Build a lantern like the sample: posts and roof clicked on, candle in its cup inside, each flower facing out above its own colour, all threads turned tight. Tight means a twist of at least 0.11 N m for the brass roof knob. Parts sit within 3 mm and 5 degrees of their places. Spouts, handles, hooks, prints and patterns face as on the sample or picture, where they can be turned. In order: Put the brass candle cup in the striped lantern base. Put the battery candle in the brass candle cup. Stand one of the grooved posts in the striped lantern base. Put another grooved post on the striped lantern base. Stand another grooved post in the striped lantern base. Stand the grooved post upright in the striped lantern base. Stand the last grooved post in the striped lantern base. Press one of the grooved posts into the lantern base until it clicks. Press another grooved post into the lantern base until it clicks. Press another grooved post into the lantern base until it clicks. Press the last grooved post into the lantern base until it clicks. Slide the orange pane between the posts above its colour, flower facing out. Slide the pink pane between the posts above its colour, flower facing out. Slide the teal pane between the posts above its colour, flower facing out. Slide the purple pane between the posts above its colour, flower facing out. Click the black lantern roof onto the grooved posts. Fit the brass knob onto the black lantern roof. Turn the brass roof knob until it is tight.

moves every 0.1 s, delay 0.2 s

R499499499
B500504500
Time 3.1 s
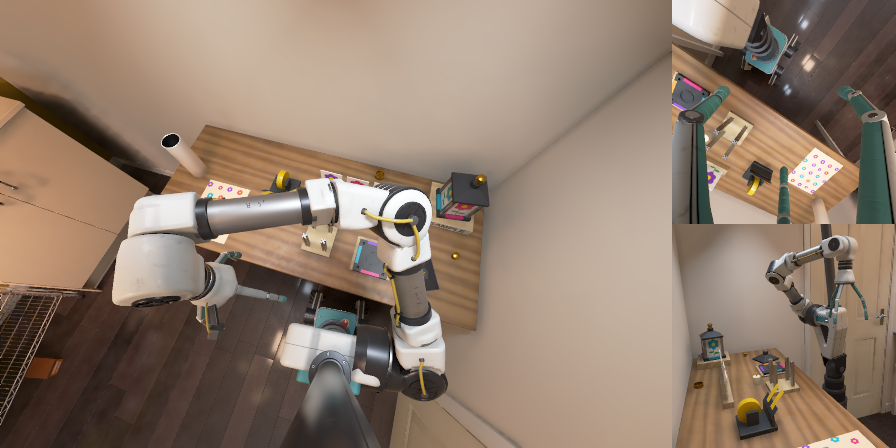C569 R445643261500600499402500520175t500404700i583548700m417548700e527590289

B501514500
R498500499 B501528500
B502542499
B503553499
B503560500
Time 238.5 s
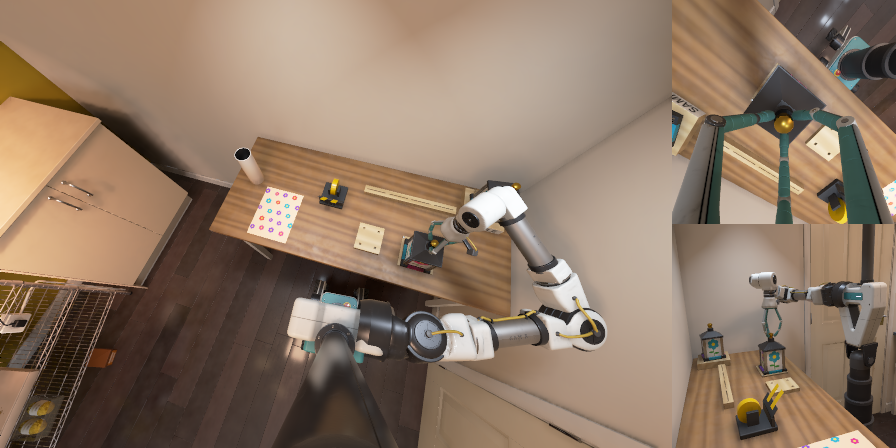C568 R593703307500600500400500495033t500476699i519511700m480512700e645653240

R499499499500435500500t500500501
R499498499500435499500t500499501
R498499499500435499500m500499500
R498498500500435499500
R498498500500435500500
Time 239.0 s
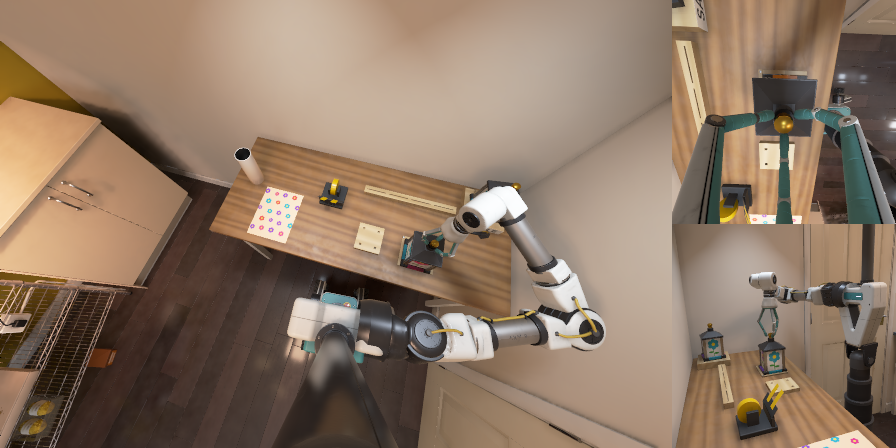C568 R593703307500600500443500418036t500476700i521512700m479513700e645654240

R499498499500435500500e500497494
R499499499500435500500
R499499499500438499500
R498499499500455499500
hold
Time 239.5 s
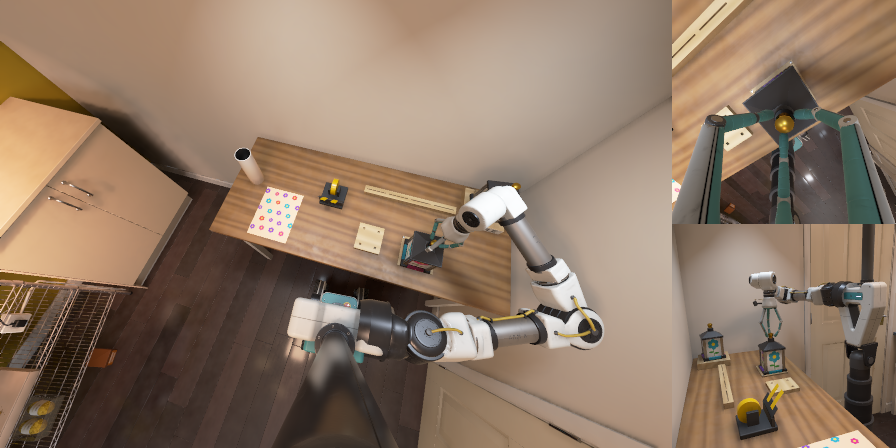C568 R593703307500600500532500405036t500476700i521512700m479512700e645654240

R498499499500491500500
hold
hold
hold
Rt500506500i495498500m505497500
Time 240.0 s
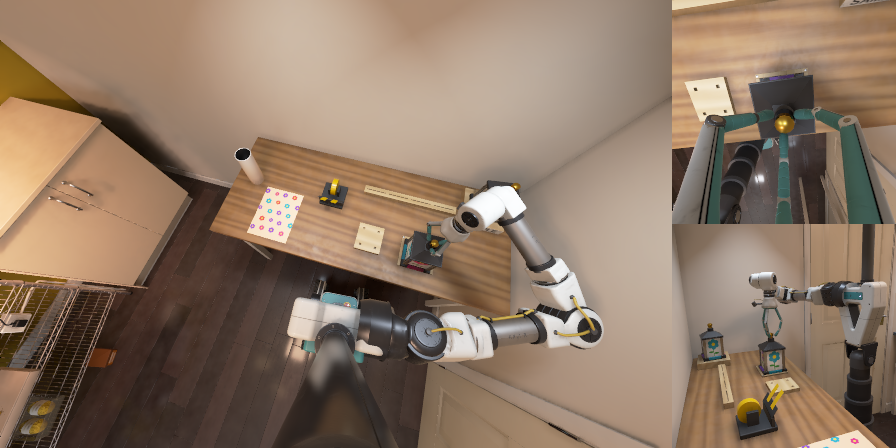C568 R593703307500600500559500419036t500476700i521512700m479512700e645655240

R499499499500501500500
R499499499500502500500t500506500i495498500m505497500
Rt500501500i499500500m505497500
R499499499500505500500t500505498i495497498m506497498
R499499499500510500500t500513495i485491494m515492494
R499499500500520500500t500519493i477487491m522488490
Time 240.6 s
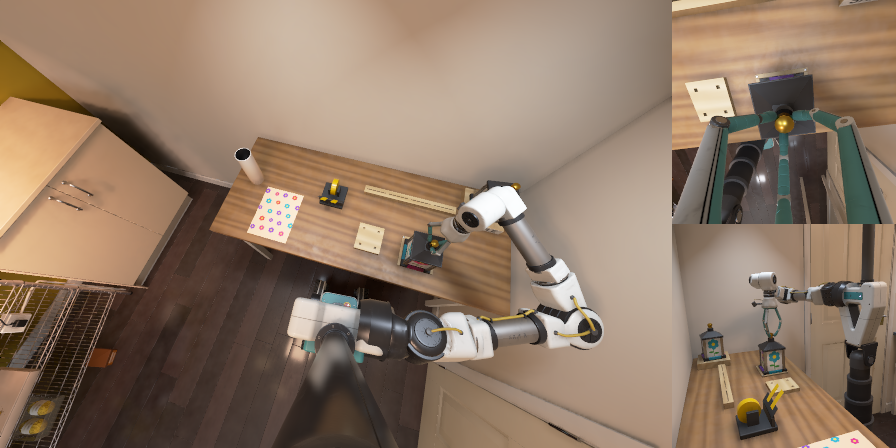C568 R593703307500600500557500418027t500480700i518511700m483509700e645655240

R499499500500530500500t500515495i482490493m517490493
R499498499500536500500t500515495i481490493m518489493
R499498499500538500500t500517495i479488492m520488492
R499498499500534500500
R499498499500529500500t500518494i477488491m521487491
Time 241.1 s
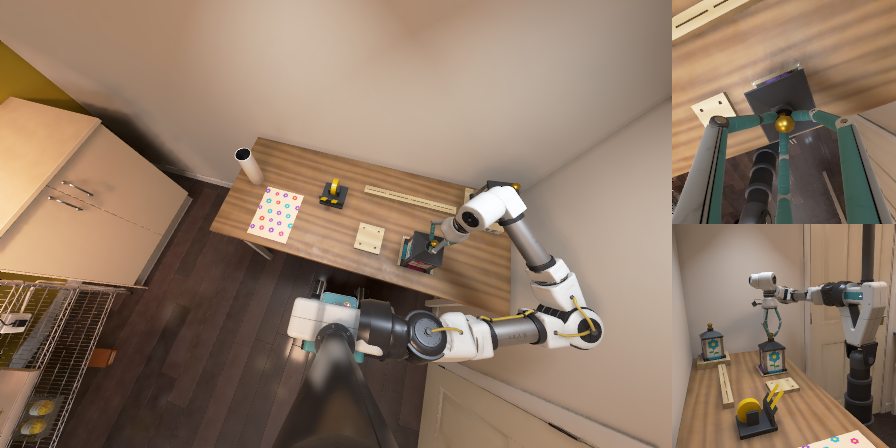C568 R593703307500600500526500403024t500482699i517510699m484509699e645655240

R499498499500524500500t500520493i475486490m524486489
R499498499500522499500
R498498499500521499500
R498498499501521500500
R499498499501521500500
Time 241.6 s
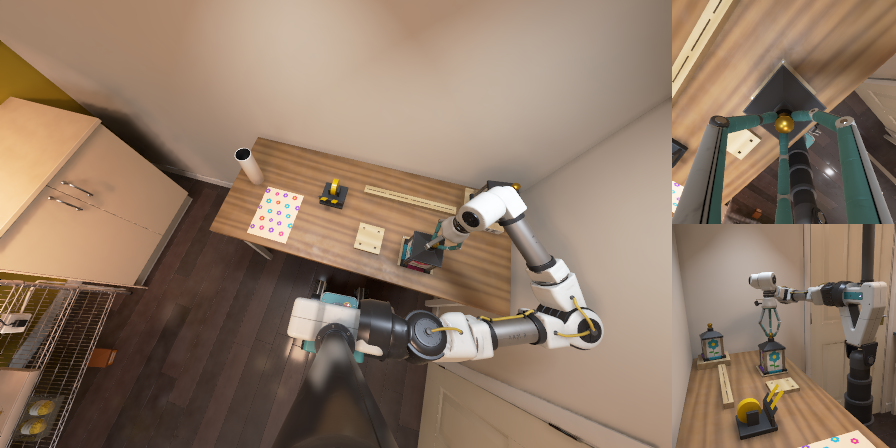C568 R593703307500600500487500401024t500482699i517510699m484509699e645655240

R499498498500521500500
R498498499500521500500
R498498499500522500500e501495494
R498498499500522500500
R498498498500521500500
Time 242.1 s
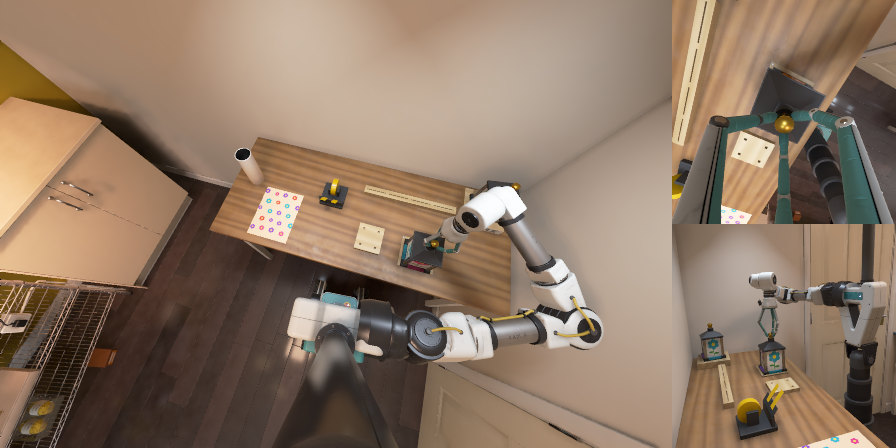C569 R593703307500600500458500409024t500482699i517510699m485509699e645655240

R498498499500521500500
R498498498500521500500
R498498498500521500500
R498498498500521500500
R498498499500521500500
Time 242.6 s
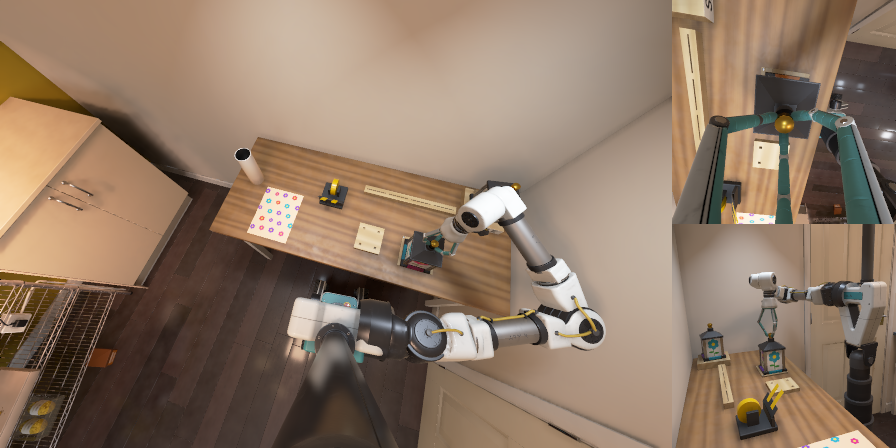C569 R593703307500600500432500426024t500482699i517509699m485509699e645654240

R498498499500522500500
R498498498500522500500
R498498498500521500500
R498498498500521500500t500519494i474488490m522484490
R498498498500520500500
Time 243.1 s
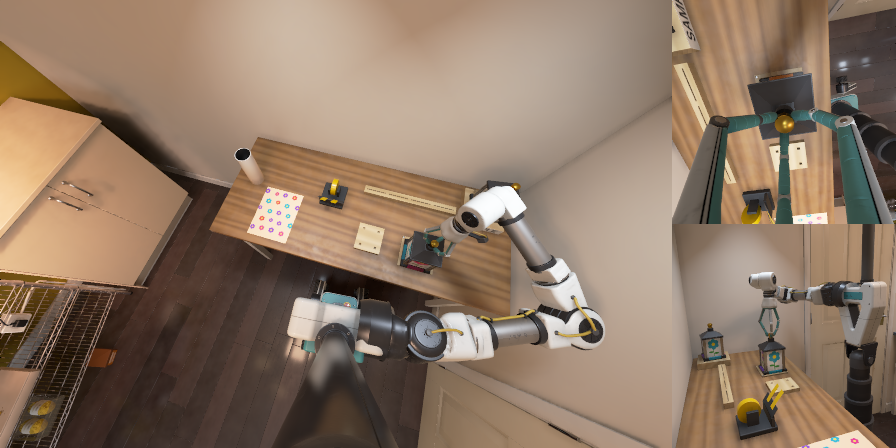C569 R593703307500600500413500450024t500482699i518508699m485510699e645654240

R498498498500517500500i473490490m521482490
R498498498500513500500
R498498498500510500500
R498498498500508500500i472491490
R498498498500507500500
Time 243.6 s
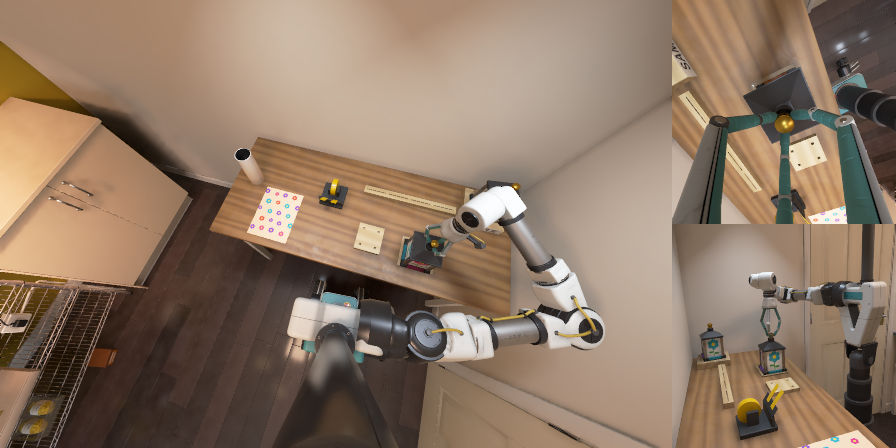C569 R593703307500600500404500473024t500482699i518507699m486510699e645654240

R498498499500500500500i472492490m520481490
hold
Ri472493490m520480490
hold
hold
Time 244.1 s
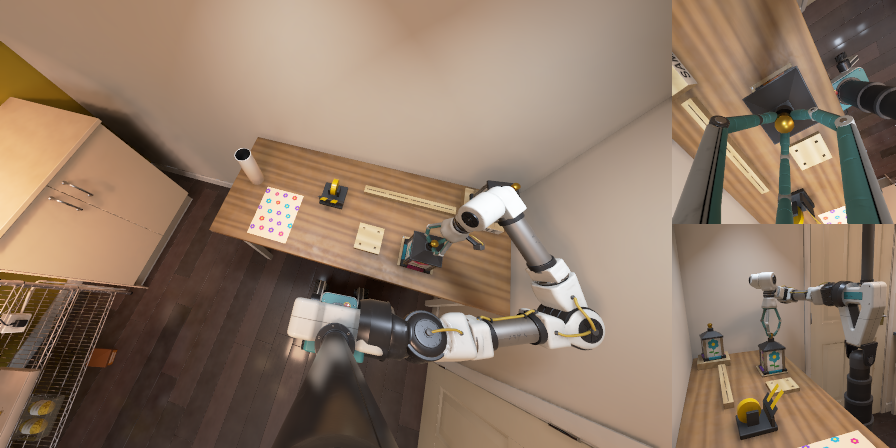C569 R593703307500600500403500476024t500482699i518508699m485510699e645654240

Rt501517494i475492491m519483490
Rt500508498i488497497m508491497
Rt500499500i500500501m499500500
Ri501501500
Rt500499500i501501500m499501500
Rt500499500i501502500m499501500
Rt500497500i503502500m497502500
Rt500490500i507506500m491505500
Rt500486500i511508500m487506500
